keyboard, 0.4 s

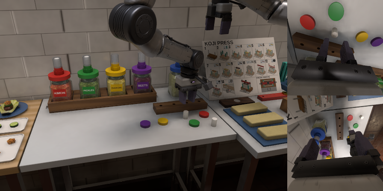R 308 165 983, 0 100 -1, 31 -1 -95, 94. L 179 422 835, 0 100 0, -92 0 -39, 32. Base. Camera 515, 0 44 90, 100 0 0

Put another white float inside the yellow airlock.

L> d1 f9 s1
